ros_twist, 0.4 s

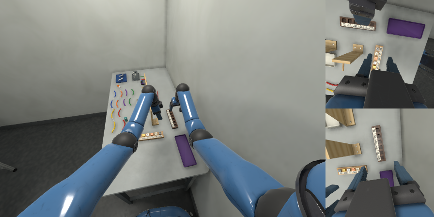R 740 -183 242, 26 3 -97, 12 -99 0, 80. L 669 -49 258, 1 -25 -97, -100 -6 1, 44. Base. Head -6 47. Camera 111 -9 921, 68 -8 -73, -11 -99 0

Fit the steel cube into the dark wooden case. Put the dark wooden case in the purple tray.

right_twist: {linear: {x: 0.002, y: 0.000, z: -0.001}, angular: {x: 0.00, y: 0.00, z: 0.00}}
right_gripper: {position: 0.080}
left_twist: {linear: {x: 0.005, y: -0.002, z: -0.032}, angular: {x: -0.01, y: -0.01, z: -0.04}}
left_gripper: {position: 0.044}
cmd_vel: {linear: {x: 0.000, y: 0.000}, angular: {z: 0.000}}
head: {pan: 0.00, tilt: 0.00}
